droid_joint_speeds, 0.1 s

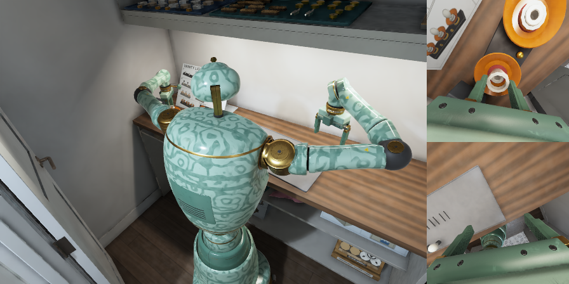R joints 127 74 -97 124 -118 130 -153, 370 -335 1087, -2 0 -100, -39 -92 1, 110. L joints 107 73 -109 56 129 -99 -56, 460 642 940, 0 -2 -100, -93 -36 0, 45. Torso joints 296. Base. Camera -541 -443 1772, 62 48 -63, 54 -83 -10

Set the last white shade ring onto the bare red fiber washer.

[-0.01, 0.00, 0.00, -0.01, 0.00, -0.01, 0.00, 0.00, -0.02, -0.04, 0.00, -0.04, 0.01, 0.01, -0.01, 0.67, 0.000, 0.000, 0.000, 0.00]
